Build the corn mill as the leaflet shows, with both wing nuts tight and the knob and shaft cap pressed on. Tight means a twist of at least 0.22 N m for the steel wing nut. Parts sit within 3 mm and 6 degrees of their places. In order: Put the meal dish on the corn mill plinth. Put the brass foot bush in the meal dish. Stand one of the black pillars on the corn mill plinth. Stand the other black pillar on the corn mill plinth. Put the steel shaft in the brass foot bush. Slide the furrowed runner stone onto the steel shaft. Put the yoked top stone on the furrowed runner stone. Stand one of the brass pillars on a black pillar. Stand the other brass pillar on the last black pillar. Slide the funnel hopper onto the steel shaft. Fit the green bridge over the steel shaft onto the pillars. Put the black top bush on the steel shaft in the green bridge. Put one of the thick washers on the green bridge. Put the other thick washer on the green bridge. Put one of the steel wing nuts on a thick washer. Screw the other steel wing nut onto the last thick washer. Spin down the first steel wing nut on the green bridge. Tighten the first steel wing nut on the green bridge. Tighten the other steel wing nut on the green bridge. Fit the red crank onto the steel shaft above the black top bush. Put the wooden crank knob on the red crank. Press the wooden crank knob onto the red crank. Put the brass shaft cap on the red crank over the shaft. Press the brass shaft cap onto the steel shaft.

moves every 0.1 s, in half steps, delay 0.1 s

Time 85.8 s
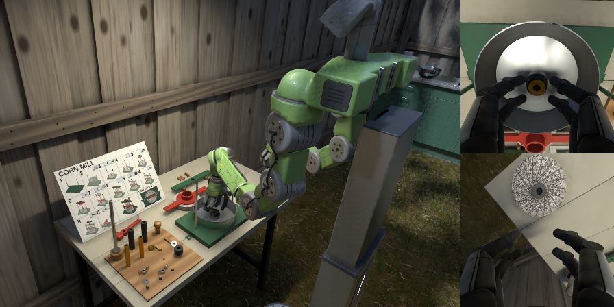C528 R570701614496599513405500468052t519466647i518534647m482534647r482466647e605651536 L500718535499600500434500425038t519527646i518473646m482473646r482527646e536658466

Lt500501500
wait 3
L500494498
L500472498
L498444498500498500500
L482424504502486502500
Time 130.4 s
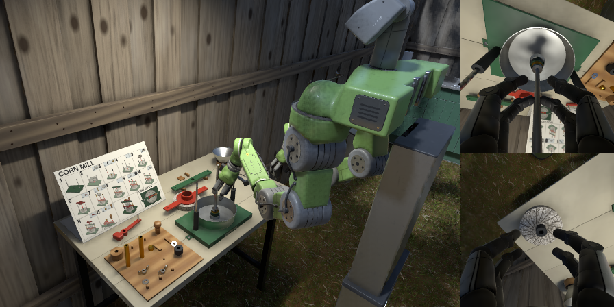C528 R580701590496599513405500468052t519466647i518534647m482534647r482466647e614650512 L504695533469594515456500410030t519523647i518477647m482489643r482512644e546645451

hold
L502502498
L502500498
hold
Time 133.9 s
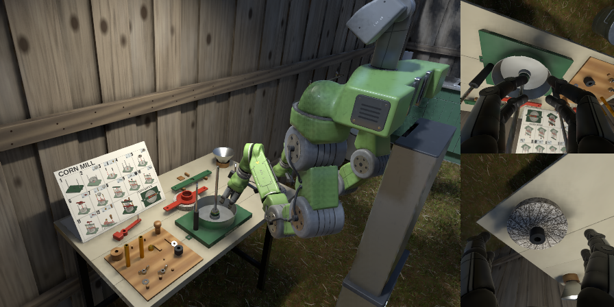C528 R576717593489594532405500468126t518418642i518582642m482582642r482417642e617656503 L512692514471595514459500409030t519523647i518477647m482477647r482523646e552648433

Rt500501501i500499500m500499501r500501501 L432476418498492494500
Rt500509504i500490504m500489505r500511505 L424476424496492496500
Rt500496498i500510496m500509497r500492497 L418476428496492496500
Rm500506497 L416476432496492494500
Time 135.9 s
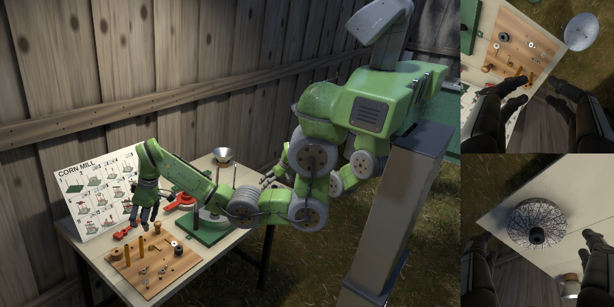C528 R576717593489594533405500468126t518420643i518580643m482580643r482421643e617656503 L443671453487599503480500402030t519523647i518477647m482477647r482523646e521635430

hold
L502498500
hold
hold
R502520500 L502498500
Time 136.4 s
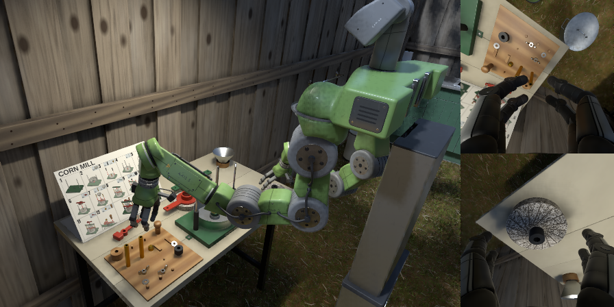C528 R576717593489594533405500468126t518420643i518580643m482580643r482421643e617656503 L443671453487599502480500402030t519523647i518477647m482477647r482523646e521635431

R502540500
R502546500
R502540500
R502532500
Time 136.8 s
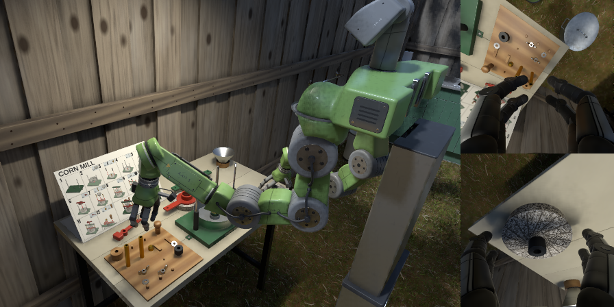C528 R576725593489594532405500468126t518420643i518580643m482580643r482421643e617658504 L443671453487599502480500402030t519523647i518477647m482477647r482523646e521635431

R502526500
R502514500
hold
hold
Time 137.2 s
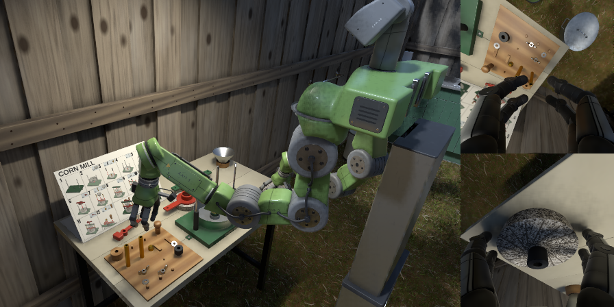C528 R576730593489594532405500468126t518420643i518580643m482580643r482421643e616658504 L443671453487599502480500402030t519523647i518477647m482477647r482523646e521635431

hold
Rt500503502i500498501m500499501r500502501
R500498498t500509503i500492503m500493503r500507503
Rt500512503i500489503m500489503r500511503
R502498498i500490503m500489503
Ri500490501m500491501r500510501
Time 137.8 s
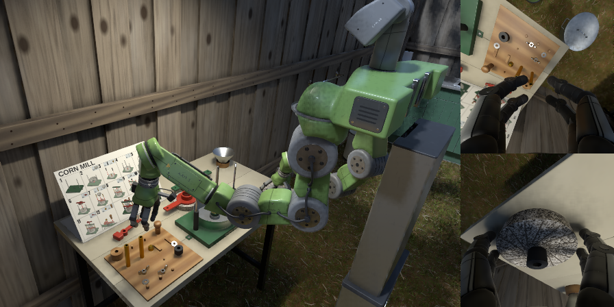C528 R576730593489594533405500468126t518428646i518574645m482574645r482426645e616658504 L443671453487599502480500402030t519523647i518477647m482477647r482523646e521635431

Ri500488500m500489500r500512500
Rt500501500i500488500m500498500r500512500
Rt500506500i500501500m500500501r500500501
Rt500510500r500499501
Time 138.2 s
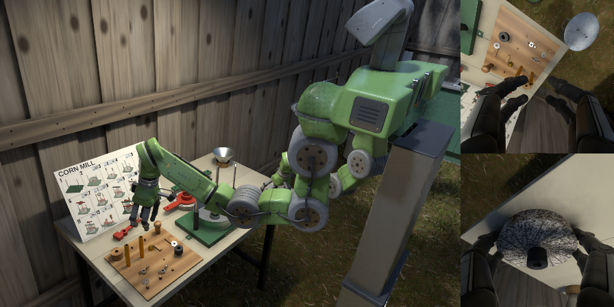C528 R576730593489594532405500468114t518433647i518563646m482568645r482434645e616659504 L443671453487599502480500402030t519523647i518477647m482477647r482523646e521635431

Rt500510500i500501501
Rt500507502i500479502m500478503r500522502
Rt500518503i500460500m500459502r500540501
Rt500530502i500447495m500444498r500553496
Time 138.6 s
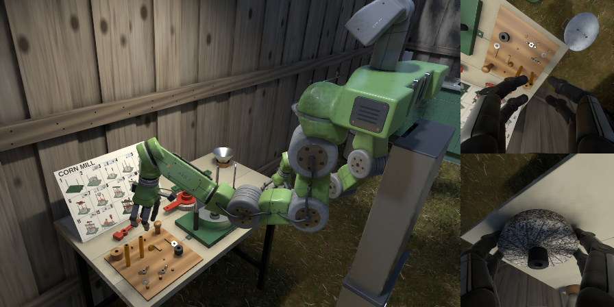C528 R576730593489594532405500468110t519438646i518564647m482568646r482435647e617658504 L443671453487599503480500402030t519523647i518477647m482477647r482523646e521635431

R500500500502498500500i500450495m500447498
R502500500i500451496m500448498
Rm500449498
hold
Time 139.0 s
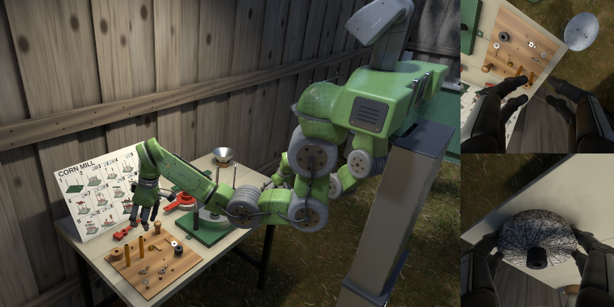C528 R576730593489594533405500468106t519439647i518561647m482566647r482435646e617659504 L443671453487599503480500402030t519523647i518477647m482477647r482523646e521635431

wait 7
R502496500
R502484500
R502470500
R500462504502500502500
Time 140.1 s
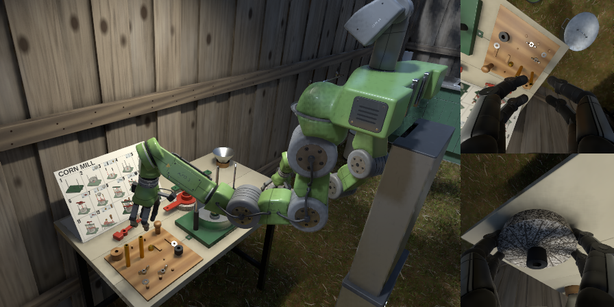C528 R576729592489594532405500468106t519439647i518561647m482566647r482435646e617658504 L443671453487599502480500402030t519523647i518477647m482477647r482523646e521635431

R500464502
R502472496
hold
L502500498
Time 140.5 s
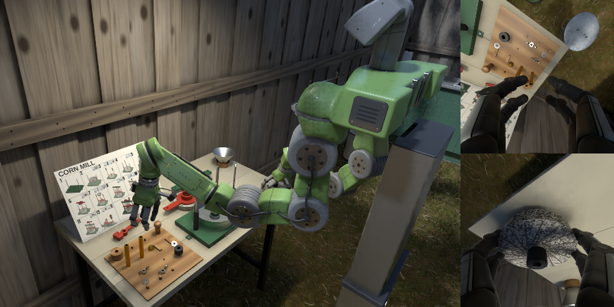C528 R576723593489594532405500468106t519439647i518561647m482566647r482435646e617658503 L443671453487599502480500402030t519523647i518477647m482477647r482523646e521635431

Rt499530501i501451496m501449498r501554496
R498488498
R488468488502498500500
R475446475
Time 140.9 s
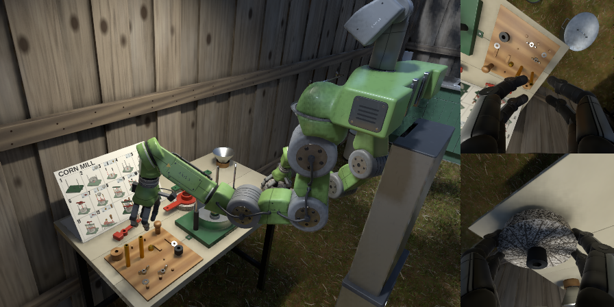C528 R575723593489594532405500468106t519439648i518561647m482566647r482435646e617658503 L443671454487599502480500402030t519523647i518477647m482477647r482523646e521635431

R461426465502496500500i501451496m501449498r501554496
R453414457500494500500i501451496m501449498r501554496
R451406457500494500500i501451496m501449498r501554496
R451408457500494500500i501451496m501450498r501554496
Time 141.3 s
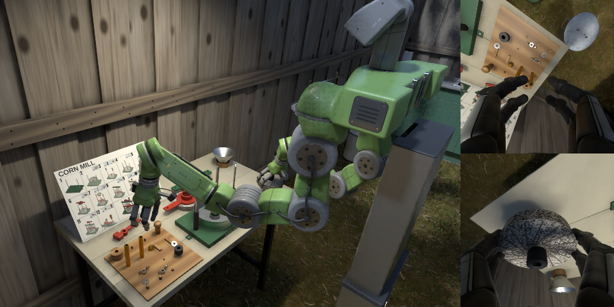C528 R567708585488594532407500464106t519439648i518561647m482566647r482435646e617656501 L443671453487599502480500402030t519523647i518477647m482477647r482523646e521635431

R449408457500494500500i501451496m501450498r501554496
R451410457500494502500i501451496m501450498r501554496
R451408457500494502500i501451496m502450498r501554496
R451408455500494500500t498529501i502451496m502450498r501554496e472482517 Le498498500
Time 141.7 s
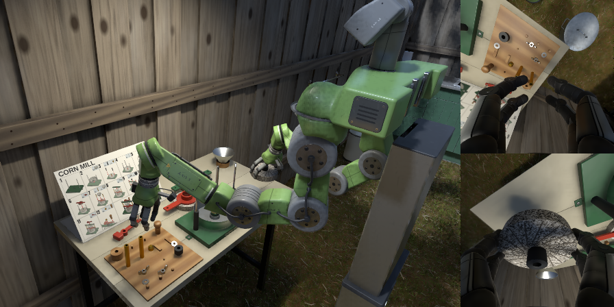C528 R556690577487594532408500461106t519439648i518561647m482566647r482435646e615652501 L443671453487599502480500402030t519523647i518477647m482477647r482523646e521635431

R451408455500494500500i502451496m502450499r502554496e470478519
R451410457500494500500i502451496m502450499r502554496 Le498506500
R449406457500494500500i502451496m502450499r502555496
R451410457498494500500i502451496m502450499r502555496
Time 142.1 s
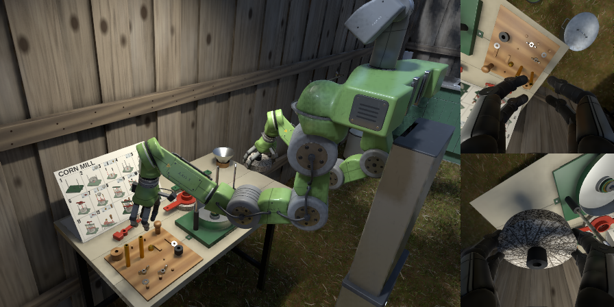C528 R545671568486594531410501457106t519439648i518561647m482566647r482435646e610647504 L443671453487599502480500402030t519523647i518477647m482477647r482523646e521635431

R451408457500494502500i502451496m502450499r502555496
R451408455500494502500i502451496m502450499r502555496
R451410453500494500500i502451496m502450499r502555496
R447414451500494500500i502451496m502450499r502555496
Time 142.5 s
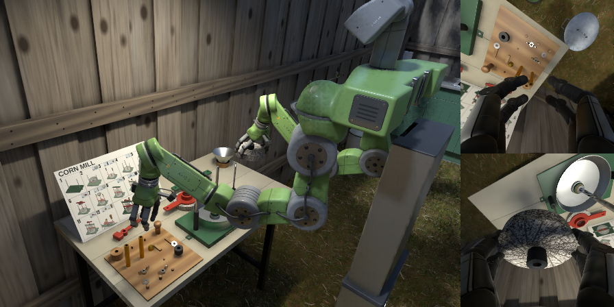C528 R534653559485594530412500453106t519439648i518561647m482566647r482435646e601637506 L443671453487599502480500402030t519523647i518477647m482477647r482523646e521635431

R439432445500494502500i502451496m502450499r502555496
R431452440500492502500i502450496m502450499r502555496
R427486436500492500500i502451496m502450499r502555496
R427514436500492500500i502450496m502450499r502555496e458498487
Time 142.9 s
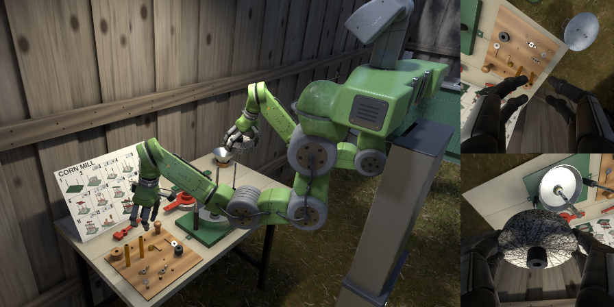C528 R520642547484594529414501449106t519439648i518561647m482566647r482435646e591627506 L443671453487599502480500402030t519523647i518477647m482477647r482523646e521635431

R431538440500494502500i502450496m502450499r502555496e468508485
R439542445500494502500i502450496m502450499r502555496
R455534457i502450496m502450499r502555496
R471518471500496504500i502450496m502450499r502555496
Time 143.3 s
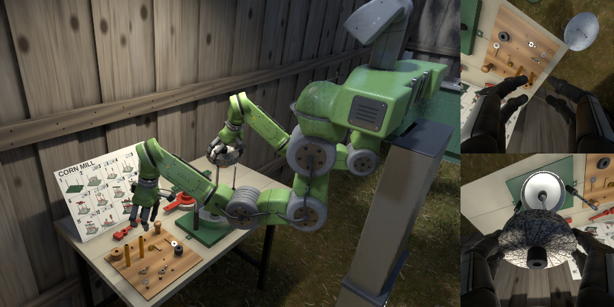C528 R505651535484595528416502445106t519439648i518561647m482566647r482435646e583628503 L443671453487599502480500402030t519523647i518477647m482477647r482523646e521636431

R488506486i502450496m502450499r502555496
Ri502450496m502450499r502555496
R506494500i502450496m502450499r502555496
Ri502450496m502450499r502555496
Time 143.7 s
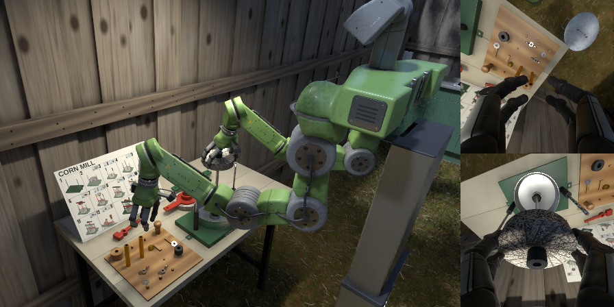C528 R501653532482594528417501444106t519439648i518561647m482566647r482435646e580629502 L443671453487599502480500402030t519523647i518477647m482477647r482523646e521636431

Ri502450496m502450499r502555496
Ri502450496m502451499r502555496
Ri502450496m502451499r502555496
Ri502450496m502451499r502556496
Ri502450496m502451499r502556496
Ri502450496m502451499r502556496
R506490500i502450496m502451499r502556496
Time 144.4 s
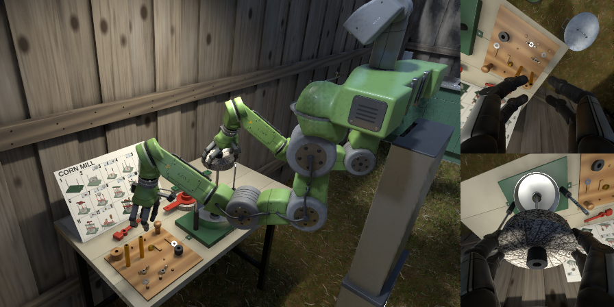C528 R502654532482594528417501444106t519439648i518561647m482566647r482435646e581630502 L443671453487599503480500402030t519523647i518477647m482477647r482523646e521636431

Ri502450495m502451498r502556495
R506492498i502450495m502451498r502556495
Ri502450496m502451499r502556496
Ri502450496m502451499r502556496
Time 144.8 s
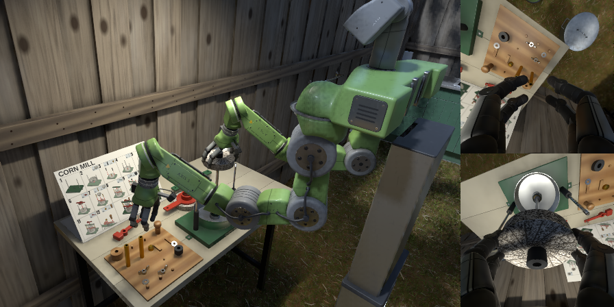C528 R502654532482594528417501444106t519439648i518561647m482566647r482435646e581630502 L443671453487599503480500402030t519523647i518477647m482477647r482523646e521636431

Ri502450496m502451499r502556496
R504494500i502450495m502451498r502556495
R504500498i502450495m502451498r502556495
R504504498i502450495m502451498r502556495
R502508500i502450496m502451499r502556496
R502508502i502450496m502451499r502556496
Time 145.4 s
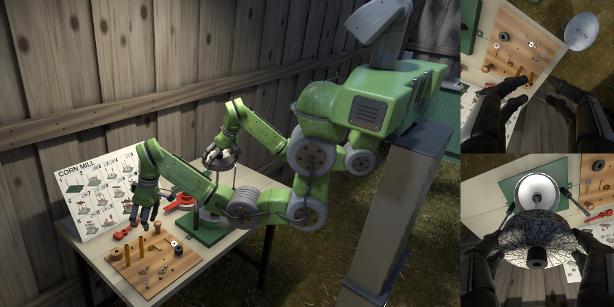C528 R502655532482594528417501444106t519439648i518561647m482566647r482435646e581631502 L443671453487599503480500402030t519523647i518477647m482477647r482523646e521636431

R502508504i502450495m502451498r502556495
R502508502i502450495m502451498r502556495
R504508500i502450495m502451498r502556495
R506502498i502450495m502451498r502556495
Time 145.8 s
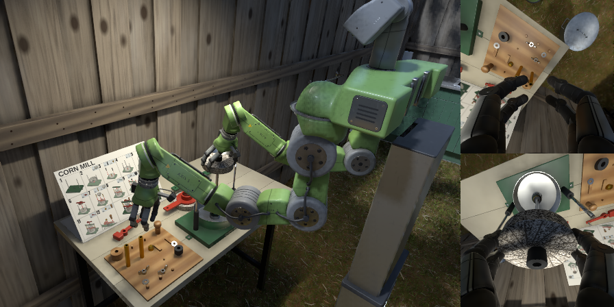C528 R501658533482594528417501444106t519439648i518561647m482566647r482435646e581633502 L443671453487599503480500402030t519523647i518477647m482477647r482523646e521636431

R506496498i502450495m502451498r502556495
Ri502450495m502451498r502557495
Ri502450495m502451498r502557495
R504492498500500500500i502450495m503451498r502557495
Ri502450495m503451498r502557495
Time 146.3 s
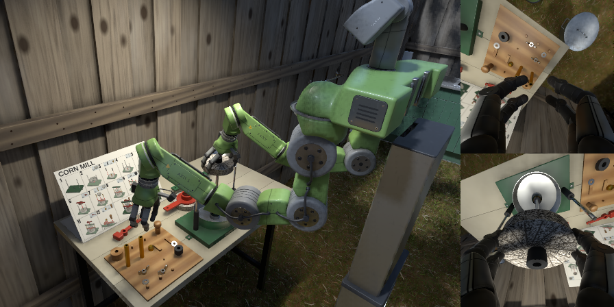C528 R501660533482594528417501444106t519439648i518561647m482566647r482435646e582633502 L443671453487599503480500402030t519523647i518477647m482477647r482523646e521636431

Ri502450495m503451498r502557495
R504504500i502450495m503451498r502557495
R504524500i502450495m503451498r502557495
R506540500i503450495m503451498r502557495
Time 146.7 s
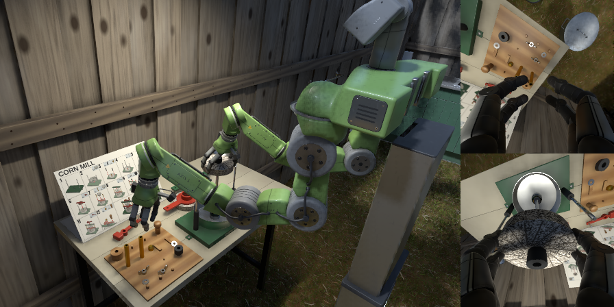C528 R501660533482595528417501444106t519439648i518561647m482566647r482435646e581634502 L443671453487599503480500402030t519523647i518477647m482477647r482523646e521636431

R506546498i503450495m503451498r502557495
R504546498i503450495m503451498r503557495
R504546500i503450495m503451498r503557495
R504546500i503450495m503452498r503557495
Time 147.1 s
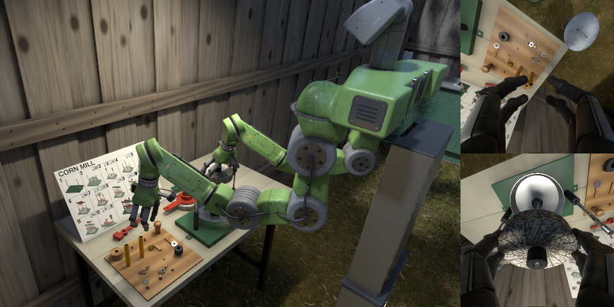C528 R501671533483595527417501444106t519439648i518561647m482566647r482435646e584639502 L443671453487599502480500402030t519523647i518477647m482477647r482523646e521636431

R506548500i503450495m503452498r503557495
R506546498t498528500i503450495m503452498r503557495
R504544498t498528501i503450495m503452499r503557495
R504546500i503450495m503452499r503557495
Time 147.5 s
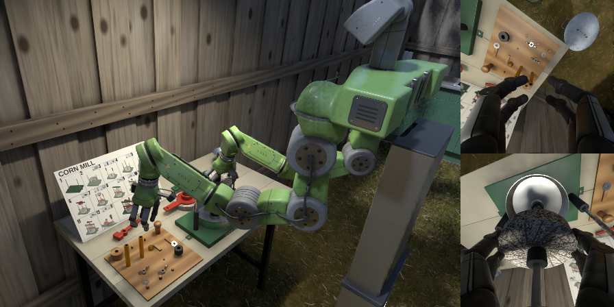C528 R501683533483595527417501444106t519439648i518561647m482566646r482435646e586644501 L443671453487599503480500402030t519523647i518477647m482477647r482523646e521636431

R504546500i503450495m503452499r503557495
R504546500i503450495m503452499r503557495
R504544500i503450495m503452499r503557495
R506546500i503450495m503452499r503557495
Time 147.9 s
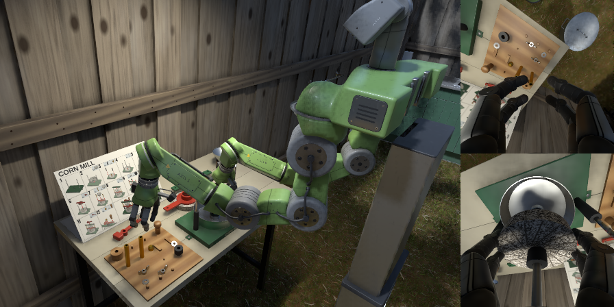C528 R501695533483595527417501444106t518438648i518561647m482566646r482435646e587648501 L443671453487599503480500402030t519523647i518477647m482477647r482523646e521636431

R506546498i503450495m503452499r503557495
R504542498i503450495m503452499r503557495
R504538500i503450495m503452499r503558495
R504530500i503450495m503452499r503558495
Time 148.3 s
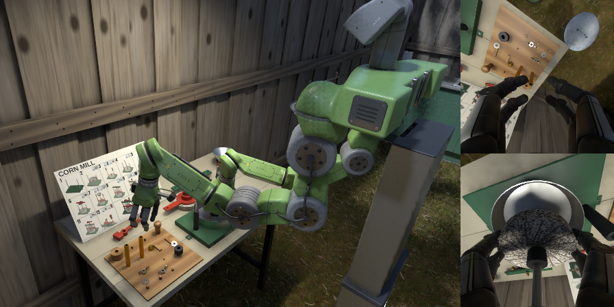C528 R502707533483595528417501444106t518438648i518561647m482566646r482435646e589651501 L443671453487599503480500402030t519523647i518477647m482477647r482523646e521636431

R504522498i503450495m503452499r503558495
R504510498i503450495m503452499r503558495
R504500498i503450495m503452499r503558495
Ri503450495m503452499r503558495
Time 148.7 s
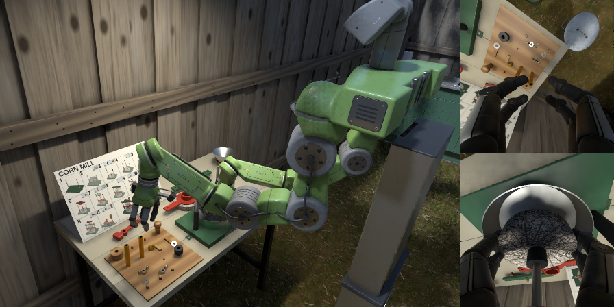C528 R502713533483595527417501444106t518438648i518561647m482566646r482435646e589653501 L443671453487599503480500402030t519523647i518477647m482477647r482523646e521636431

Ri503450495m503452499r503558495
Ri503450495m503452499r503558495
Ri503450495m503452499r503558495
Ri503450495m503452499r503558495
R502494500i503450495m503452499r503558495
Ri503450495m503452499r503558495
Ri503450495m503452499r503558495
Ri503450495m503452499r503558495
Ri503450495m503452499r503558495
R502500500t499521502i502462499m502464502r502545500
Rt500507501i501487501m501488502r501515502
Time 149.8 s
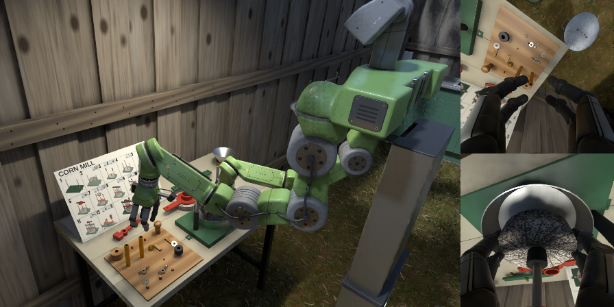C528 R502713533482595527417501444106t518438648i518561647m482566646r482435646e589653501 L443671453487599503480500402030t519523647i518477647m482477647r482523646e521636431

R504500500500500500500t500499500i500501500m500501500r500499500
Rt500499500i500501500m500501500r500499500
Rt500498500i500502500m500502500r500498500
Rt500498500i500502500r500499500
Rt500494500i500507500m500505500r500495500
Rt500490499i500512499m500510498r500490499
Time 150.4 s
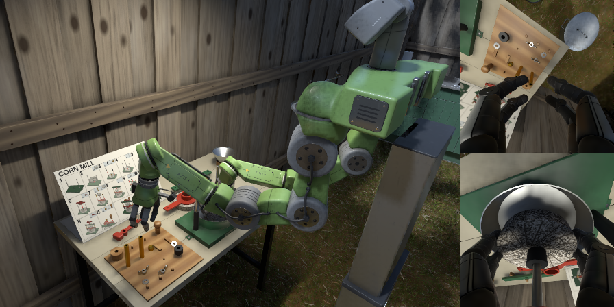C528 R501713533482594528417501444113t519435647i518564646m482569646r482432646e589653501 L443671453487599503480500402030t519523647i518477647m482477647r482523646e521636431

Rt500489497i500514497m500512496r500488497
R502498500t500490496m500507497r500493497
Rm500503499
hold
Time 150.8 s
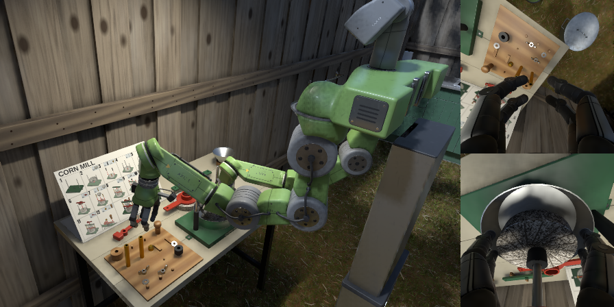C528 R501713533482594528417501444126t519423645i518578644m482580643r482421644e589653501 L443671453487599503480500402030t519523647i518477647m482477647r482523646e521636431

hold
hold
hold
Rt499500500
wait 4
R504494500
R504474500t501500500
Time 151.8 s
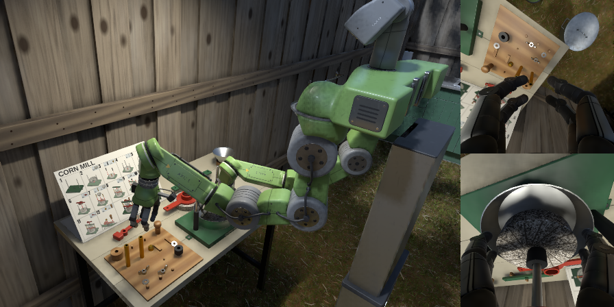C528 R501713533482594528417501444126t518420643i518579644m482580643r482420643e588652501 L443671453487599503480500402030t519523647i518477647m482477647r482523646e521636431

R502450500
R502432498500496500500
R504426498500486500500
R504424498500466500500
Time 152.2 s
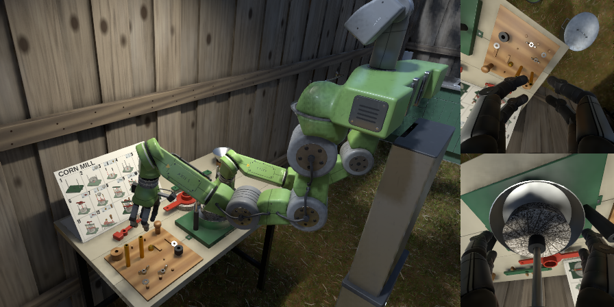C528 R502704533482594527418501443126t519420643i518579644m482580643r482420643e589651501 L443671453487599503480500402030t519523647i518477647m482477647r482523646e521636431

R506430498500448500500e514480506 Le498502500
R508436496500438500500
R508440496500436498500
R508444496500436498500
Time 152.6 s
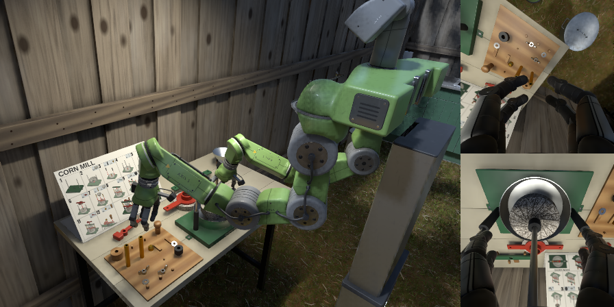C528 R502689532473594520442500419126t519420643i518579644m482580643r482420643e592648502 L443671453487599503480500402030t519523647i518477647m482477647r482523646e521636431

R506442496500436500500
R506442496500436500500
R504442496500436500500
R506444496500434500500
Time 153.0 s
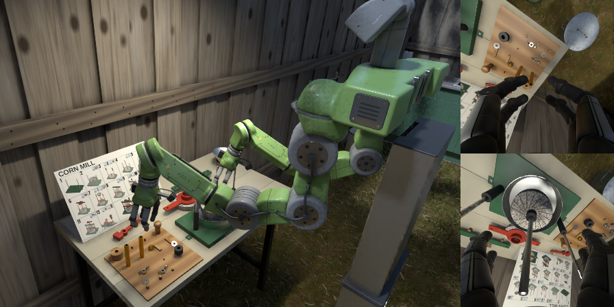C528 R503677530467594505486501401126t519420643i518580644m482580643r482420643e592644504 L443671453487599503480500402030t519523647i518477647m482477647r482523646e521636431

R508444496500436498500
R508448492500436498500
R508452488498436500500
R510456486498436500500
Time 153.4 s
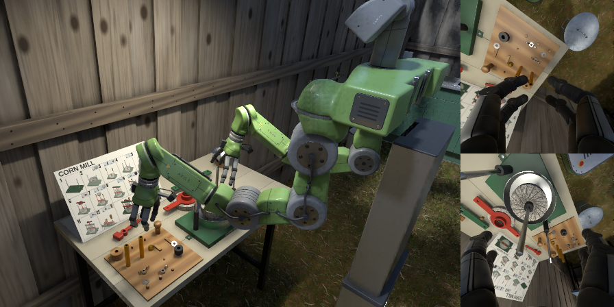C528 R504665529469595490534501406126t519420643i518580644m482580643r482420643e589636508 L443671453487599503480500402030t519523647i518477647m482477647r482523646e521636431

R512460482500434500500
R515468476500434500500
R519476470500436500500
R523484461500436500500
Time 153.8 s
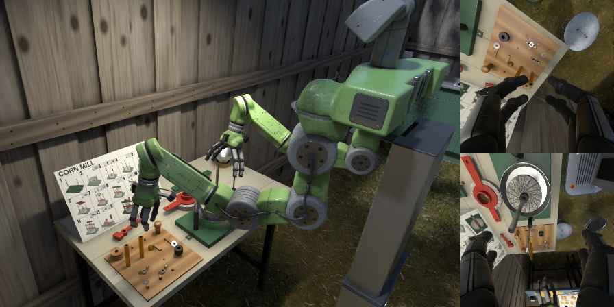C528 R506657524478594476574500432126t519420643i518580644m482580643r482420643e585627510 L443671453487599503480500402030t519523647i518477647m482477647r482523646e521636431

R525494455500436500500
R525498453500436500500
R525500457500440500500
R519500466500456498500
